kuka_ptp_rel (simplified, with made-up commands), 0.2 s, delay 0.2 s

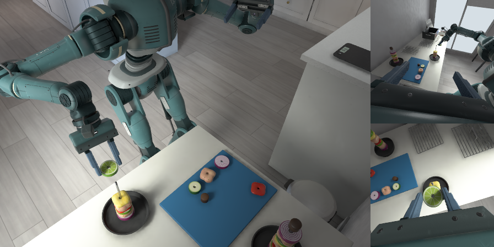R joints 119 106 -110 121 -108 74 29, 386 -493 232, 50 -12 -86, -21 -98 1, 49. L joints 55 39 -16 116 -71 80 -24, 403 98 436, 11 -93 -36, -99 -7 -12, 110. Torso joints 417. Base. Camera 829 -681 853, -45 52 -72, 75 66 0

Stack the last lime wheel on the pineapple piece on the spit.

R: PTP_REL {A1 -0.05, A2 -0.13, A3 0.16, A4 -0.08, A5 0.21, A6 0.30, A7 -0.02}
R: GRIP(46.9)
